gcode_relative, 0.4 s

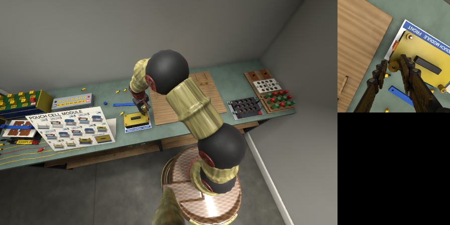R 494 321 96, 0 0 -100, -61 79 0, 31. Camera 40 190 942, 45 -5 -89, -9 -100 0

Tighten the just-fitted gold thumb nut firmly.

G91 G1 X0.0 Y0.0 Z0.0 A0.0 B0.0 C0.0 S0.5
